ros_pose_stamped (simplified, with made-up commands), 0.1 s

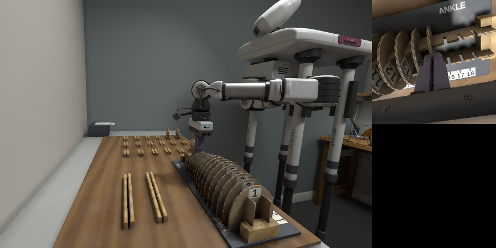R 593 181 80, 0 0 -100, 1 -100 0, 3. Base. Camera 842 786 286, -31 -94 -16, -95 30 5
pose: {position: {x: 0.5934, y: 0.1810, z: 0.0796}, orientation: {x: 1.000, y: 0.003, z: 0.002, w: 0.002}}
gripper: {position: 0.0027}
base: {forward: 0.0000, left: 0.0000, turn_left: 0.000}

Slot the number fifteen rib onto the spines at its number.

gripper: {position: 0.0137}
base: {forward: 0.0000, left: -0.0001, turn_left: -0.001}
